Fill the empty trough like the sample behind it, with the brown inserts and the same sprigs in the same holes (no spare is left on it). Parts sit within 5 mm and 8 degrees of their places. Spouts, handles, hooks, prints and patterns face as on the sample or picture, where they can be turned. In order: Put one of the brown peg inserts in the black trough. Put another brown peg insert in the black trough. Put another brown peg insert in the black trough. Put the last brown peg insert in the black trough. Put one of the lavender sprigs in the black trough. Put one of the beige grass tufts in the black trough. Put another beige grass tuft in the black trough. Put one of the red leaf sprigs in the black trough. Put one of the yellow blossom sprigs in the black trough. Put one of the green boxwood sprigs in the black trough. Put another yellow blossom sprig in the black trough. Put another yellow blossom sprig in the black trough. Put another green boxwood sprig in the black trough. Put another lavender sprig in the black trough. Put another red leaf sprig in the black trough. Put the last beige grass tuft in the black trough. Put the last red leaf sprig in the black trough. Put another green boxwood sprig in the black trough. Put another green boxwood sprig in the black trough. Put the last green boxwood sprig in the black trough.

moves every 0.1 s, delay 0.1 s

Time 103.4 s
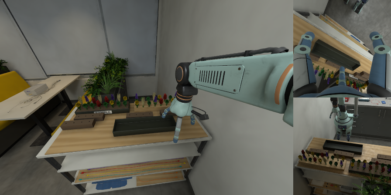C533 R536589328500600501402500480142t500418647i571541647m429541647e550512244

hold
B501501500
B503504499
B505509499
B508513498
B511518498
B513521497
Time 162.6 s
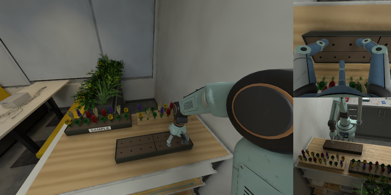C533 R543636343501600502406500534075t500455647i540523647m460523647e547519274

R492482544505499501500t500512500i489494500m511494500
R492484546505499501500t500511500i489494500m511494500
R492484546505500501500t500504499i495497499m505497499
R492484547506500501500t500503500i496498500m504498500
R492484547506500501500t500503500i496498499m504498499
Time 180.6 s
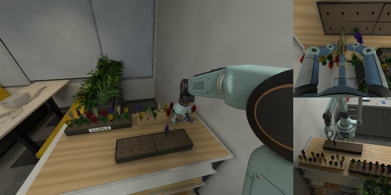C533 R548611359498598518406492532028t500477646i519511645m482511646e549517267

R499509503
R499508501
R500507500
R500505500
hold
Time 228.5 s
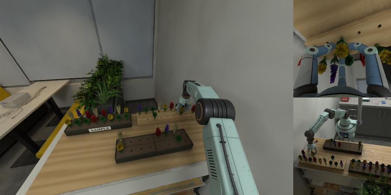C533 R575636414503598518422491562037t500472646i523513646m477513646e561560318

Rt500502499i496498498m503498498
Rt500506498i492495497m508495497
Rm507496497
Rm507497498
hold
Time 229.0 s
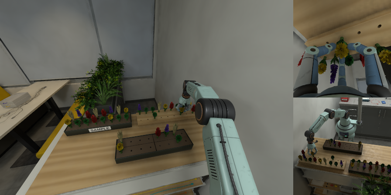C533 R575636414503598518422491562034t500474646i521512646m478512646e561560318

hold
R500492500
R500483500
R500477500
R500473499
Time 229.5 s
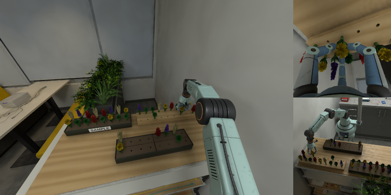C533 R575632414503598518422491562033t500475646i521512646m479512646e561559317

R498468497
R495465491
R487468478
R480474465
R477476458
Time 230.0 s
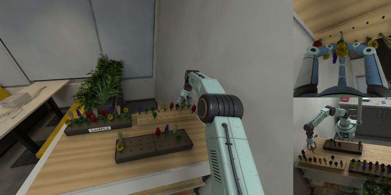C533 R573616409503598518422491562033t500475646i520512646m479512646e559550311

R477477458
R476478458499500500500
R476478458
R477478459
R477478459
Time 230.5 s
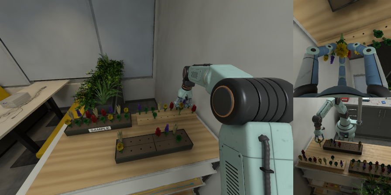C533 R560603386503598518422491562033t500475646i520512646m479512646e552528289

R477478459
R477478459
R476478459499501500500
R476479458
R476486458
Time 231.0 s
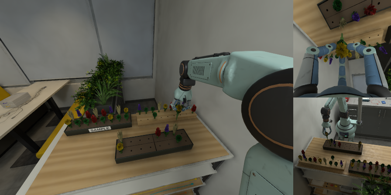C533 R547591364503598518423491563032t500475646i520512646m479512646e549516266

R476497459
R481517467
R487537477
R493548489
R498550497
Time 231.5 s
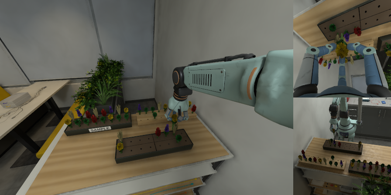C533 R537596344504598518423491563032t500475646i520512646m479512646e549513250

R500545500
R500538500m505496498
R500527499
R500517500
R500508500
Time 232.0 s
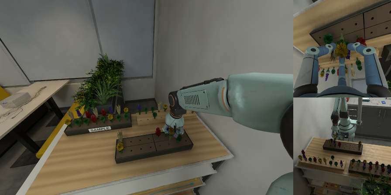C533 R536618343503598517423492563032t500475646i520512646m479512646e548514257

R500502500
hold
hold
hold
R499501495
R498502491
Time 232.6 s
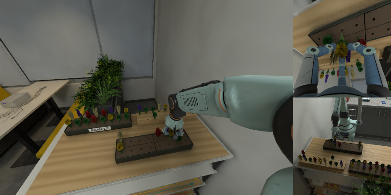C533 R536620343503598517423491563032t500475646i520512646m479512646e548514258

R499505494
R500507500
R500509504
R500509504
R501508501
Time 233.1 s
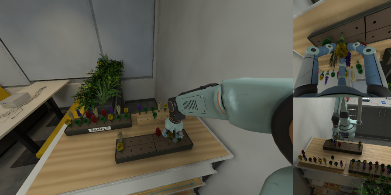C533 R536624342503598517423492563032t500475646i520512646m479512646e547514259

R500506499
R500505499
Ri496497498m507498498
hold
hold
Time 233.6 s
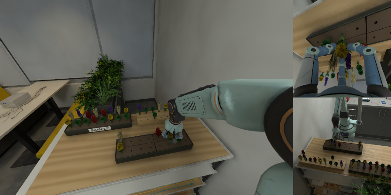C533 R536625342503598518423491563032t500475646i520512645m479512646e547515260

R500506500t500508497i491494496m510495496
R500510500t500511496i487492494m514492494
R500514500
R500517500
R500517500m513493494
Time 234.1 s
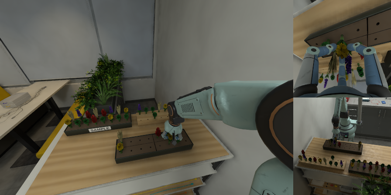C533 R536629342503598517423491563030t500476645i519512645m480511645e547515262

R500514499i488492494
R500509500
Rt500507497i491494496m510495496
Rt500502499i497498499m503498499
Rt500499500i501501500m499501500
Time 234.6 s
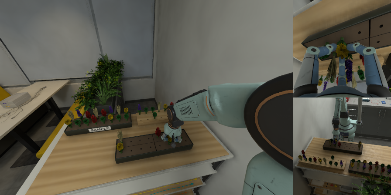C533 R536633342503598517423491563029t500477645i519511645m480511645e546516265

Rt500497500i503502500m497502500
Rt500496500i503502500m497503500
hold
hold
Rt500498501i503501501m498501501
Rt500498501i503501501m497501501
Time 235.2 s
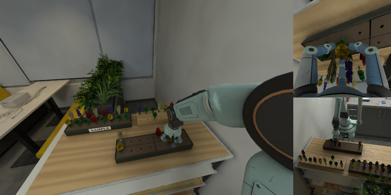C533 R536634342503598517423491563040t500471646i524514645m476514646e546516265

Rt500498501i503501501m497501501
Ri502501501m498501501
Rt500499500
hold
R500499500
R500491500
R500480500
R500466502
R501457506500499500500t500498500i502501500m498501500
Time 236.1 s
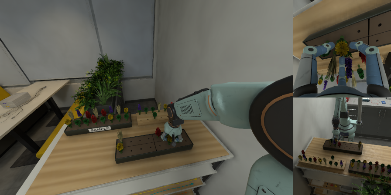C533 R536630342503598518423491563045t500469646i526515647m473515647e547516263

R502458519501498500500
R503467533501496500500i502501500
R504481545502494500500m499501500
R504494551502494500500
R505501552503494500500
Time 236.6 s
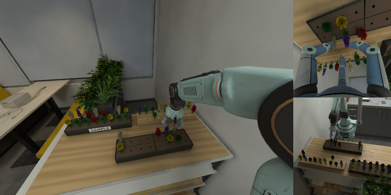C533 R537611355502598520419490558049t500467646i528516647m471516647e547516264

R505504553503493500500
R505504553503493500500
R505504553504494500500
R505504553504494500500
R504504553504493500500
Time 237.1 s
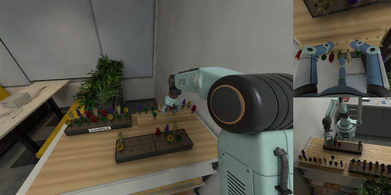C533 R539612384499597524413488547050t500467646i528516647m471517647e546526286

R504504553504493500500
R505505554504494500500
R505506553503494500500
R505508551503494500500
R503517540503495501500
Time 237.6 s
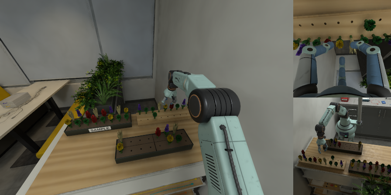C533 R542614413496596528408486536050t500467646i528516647m471517647e548546309

R502525527503496501500
R501523515
R501516506
R500508501
R500503500
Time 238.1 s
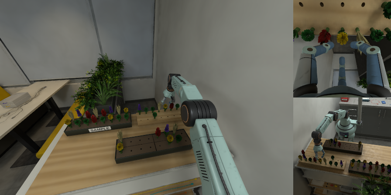C533 R543624426494595530406484530050t500467646i528516647m471517647e549564320

hold
hold
hold
R499507500
R499514500
R499520500
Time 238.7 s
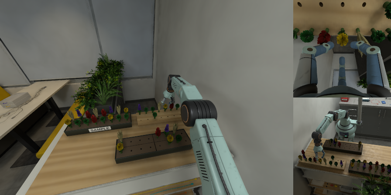C533 R543626427494595531406484530050t500467646i528516647m471517647e549564320

R499521500t500504500i496498500m504498500
R499518500t500503500i495497499m505497499
R500511500t500503500i497498500m504498500
R500505500t500502500i496498499m504498499
Rt500499500i500501500m501500500
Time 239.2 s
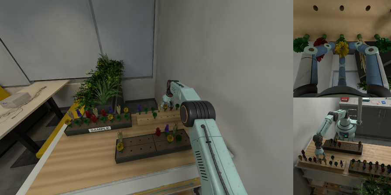C533 R542635426494595531406484530042t500471646i525514646m475514646e549565321

Rt500500501i501500500
Rt500504500i497498500m504498500
hold
Rt500506500
Rt500502499i499499499m501499499
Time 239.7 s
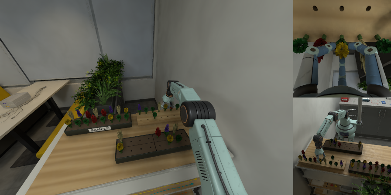C533 R542636426494595531406484530036t500473647i523513646m478513647e549565321

Rt500505498i494497498m506496497
Rt500506497i492495496m508494496
Rm508495497
Ri493496497
hold
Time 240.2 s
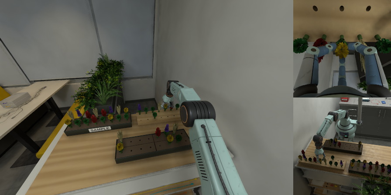C533 R542636426494595531406484530033t500475646i522512646m479512646e549565321

hold
R500492500
R500484500
R500478500
R501474499
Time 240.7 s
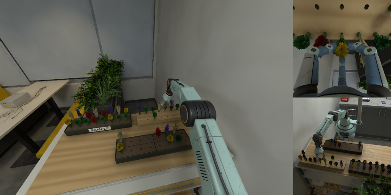C533 R542631426494595531406484530033t500475646i522512646m480512646e549564321

R502470495
R504469489
R508477474
R512490458
R514496450
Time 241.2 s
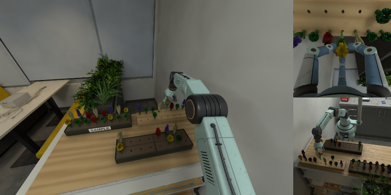C533 R545618418494595531406484530032t500475646i522512646m480512646e550553314

R515498449
R516499450
R515498450
R514498451498501499500
R515498451
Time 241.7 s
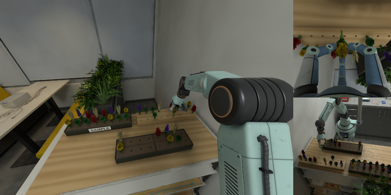C533 R553616391494595531406484530032t500475646i522512646m480512646e552529291

R515498451
R515499452
R512502458
R510506468
R506510482
